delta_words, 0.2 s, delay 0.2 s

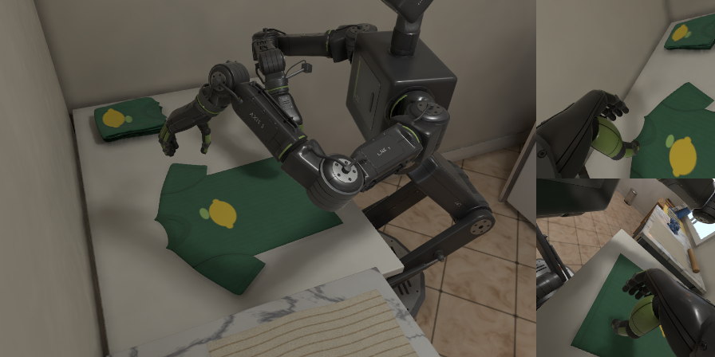R 80 784 1064, 0 100 0, 41 0 -91, 55, tips 15 14 124, 21 82 125, 4 85 125, -12 82 122, -27 84 109. L -168 659 861, 0 100 0, 99 0 -15, 55, tips 15 -13 124, 21 -83 126, 4 -85 125, -12 -83 122, -27 -84 109. Base. Camera 899, 1 66 75, 100 -2 0

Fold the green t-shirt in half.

R right 1 down 21 ccw 1 close 3t499500499i500498500m500496500r500499500l500499500 L left 20 down 54 away 13 cw 15 close 4t499500500i500502500m500504500r500501500l500501500 B500500500
